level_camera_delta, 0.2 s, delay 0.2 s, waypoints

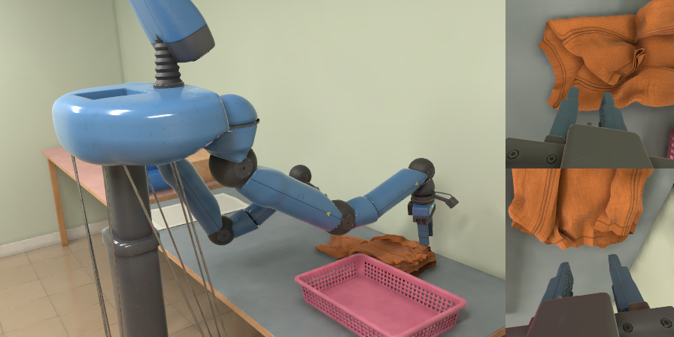R 503 637 1465, 12 99 10, 49 -14 86, 47. L 228 664 1660, 43 89 13, 49 -11 -86, 29. Base. Camera 759, -2 25 97, 100 6 0

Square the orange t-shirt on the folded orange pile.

R473491557498467492496 L489503509507505501503 B500500500
